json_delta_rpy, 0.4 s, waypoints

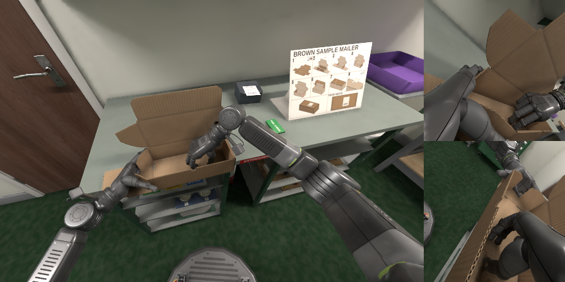R 418 58 857, 1 0 -100, -32 95 0, 30, tips 16 24 124, 24 69 125, 6 69 125, -10 40 66, -22 39 59. L 373 210 895, 30 -95 -3, -95 -30 -2, 96, tips 18 27 116, 19 -133 105, 4 -131 108, -13 -132 104, -30 -125 83. Base. Head 3 45. Camera 98 4 1357, 66 4 -75, 6 -100 0

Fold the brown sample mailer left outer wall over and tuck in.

{"right": {"position": {"x": -0.1, "y": -0.3, "z": -7.4}, "rotation": {"roll": 0.1, "pitch": 0.3, "yaw": 0.1}, "grip": 0.31, "thumb": {"thumb_x": -2.0, "thumb_y": 1.0, "thumb_z": 0.0}, "index": {"index_x": 0.0, "index_y": 0.8, "index_z": 0.2}, "middle": {"middle_x": -0.6, "middle_y": -0.6, "middle_z": 0.3}, "ring": {"ring_x": 0.0, "ring_y": -0.1, "ring_z": 0.0}, "little": {"little_x": 0.1, "little_y": -0.1, "little_z": 0.2}}, "left": {"position": {"x": -2.0, "y": 12.0, "z": 3.8}, "rotation": {"roll": 0.3, "pitch": 1.3, "yaw": 0.4}, "thumb": {"thumb_x": -1.4, "thumb_y": 6.5, "thumb_z": -6.0}, "index": {"index_x": 0.7, "index_y": 2.7, "index_z": 1.2}, "middle": {"middle_x": 0.1, "middle_y": 0.1, "middle_z": -0.1}, "ring": {"ring_x": 0.0, "ring_y": 0.3, "ring_z": 0.0}, "little": {"little_x": -1.5, "little_y": -1.7, "little_z": -3.2}}}
